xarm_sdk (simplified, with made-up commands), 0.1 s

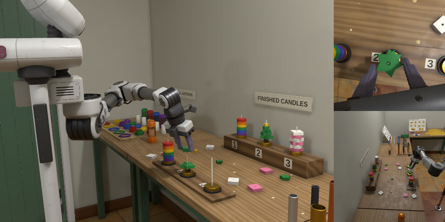R 622 -13 132, 33 17 -93, 45 -90 0, 48. Base. Camera 161 -1128 483, 32 93 -17, 94 -33 -3
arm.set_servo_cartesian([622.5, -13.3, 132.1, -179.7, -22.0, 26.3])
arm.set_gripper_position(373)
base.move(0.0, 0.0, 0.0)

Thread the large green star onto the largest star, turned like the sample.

arm.set_servo_cartesian([622.5, -13.3, 107.1, -179.8, -22.0, 26.3])
arm.set_gripper_position(323)
